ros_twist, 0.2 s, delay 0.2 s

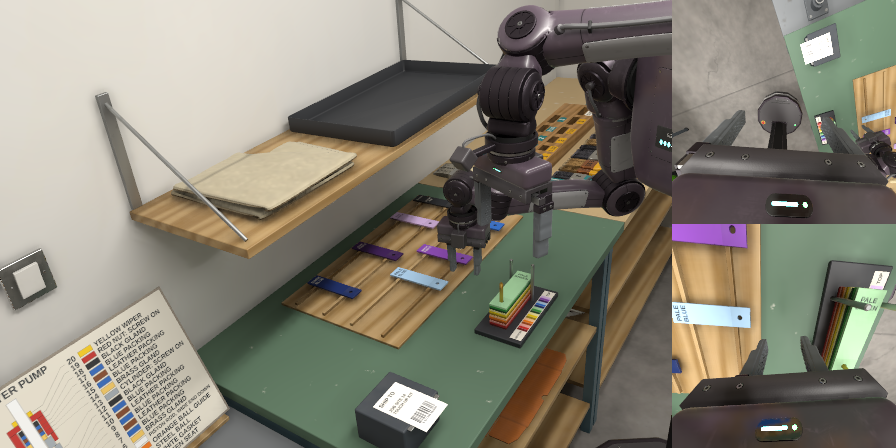R 309 -397 103, 0 1 -100, -57 82 1, 47. L 513 -6 445, 0 0 -100, 0 -100 0, 110. Base. Camera 1048 609 909, -35 -81 -47, -88 45 -13

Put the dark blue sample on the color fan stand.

right_twist: {linear: {x: 0.072, y: -0.254, z: -0.023}, angular: {x: 0.01, y: 0.03, z: 1.21}}
right_gripper: {position: 0.047}
left_twist: {linear: {x: -0.002, y: 0.000, z: 0.001}, angular: {x: 0.00, y: 0.00, z: 0.00}}
left_gripper: {position: 0.110}
cmd_vel: {linear: {x: 0.000, y: 0.000}, angular: {z: 0.00}}
